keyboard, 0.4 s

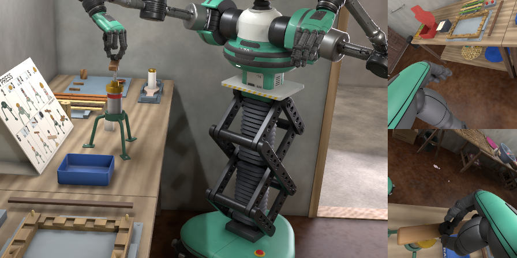R -239 341 1560, 0 100 0, 86 0 -50, 20, tips 15 25 125, 24 61 126, 6 59 125, -10 40 65, -21 39 59. L 323 274 1326, 0 100 0, 65 0 76, 96, tips 15 12 123, 21 -106 124, 4 -106 125, -13 -107 122, -28 -104 102. Base. Camera 1472, 2 35 94, 100 -5 0

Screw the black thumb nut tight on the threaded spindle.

R> a1 s1 e10 x15 thumb 0 1 -1 middle 0 -2 -1 ring 0 0 -2 little 1 0 -2
